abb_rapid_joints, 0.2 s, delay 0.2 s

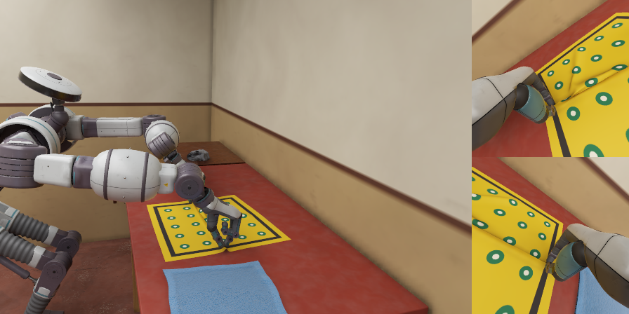R joints -20 107 52 76 109 -47 -14, 824 -657 818, 1 0 -100, 98 18 1, 0, tips 22 50 150, 25 67 152, 9 56 78. L joints 132 -2 -89 87 55 -96 98, 752 -284 819, 0 -1 -100, -98 -18 0, 0, tips 23 -50 151, 25 -69 153, 9 -56 78. Torso joints 208. Base. Camera 655 -1689 1379, 18 95 -26, 98 -18 4
T_ROB_R: MoveAbsJ [-19.5,107.2,51.8,76.0,109.1,-47.3,-14.3], vmax, fine, tool0;
T_ROB_R: g_MoveTo 0.0;
T_ROB_R: Set_thumb [22.2,50.2,150.1];
T_ROB_R: Set_index [25.1,66.9,152.2];
T_ROB_R: Set_middle [8.9,56.3,78.4];
T_ROB_L: MoveAbsJ [131.9,-1.9,-89.0,87.3,55.4,-96.0,97.7], vmax, fine, tool0;
T_ROB_L: g_MoveTo 0.0;
T_ROB_L: Set_thumb [22.5,-50.2,150.8];
T_ROB_L: Set_index [25.1,-68.7,152.6];
T_ROB_L: Set_middle [8.8,-55.8,78.3];
Set_torso [208.3];
Set_base [0.0,0.0,0.0];

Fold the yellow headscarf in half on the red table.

T_ROB_R: MoveAbsJ [-19.4,107.2,51.8,76.1,109.0,-47.4,-14.3], vmax, fine, tool0;
T_ROB_R: Set_thumb [22.2,54.2,149.1];
T_ROB_R: Set_index [25.1,63.4,151.1];
T_ROB_R: Set_middle [8.9,55.8,79.2];
T_ROB_L: MoveAbsJ [131.8,-2.0,-89.0,87.5,55.6,-96.3,97.8], vmax, fine, tool0;
T_ROB_L: Set_thumb [22.4,-56.7,149.1];
T_ROB_L: Set_index [26.2,-61.6,151.0];
T_ROB_L: Set_middle [8.8,-55.9,78.3];
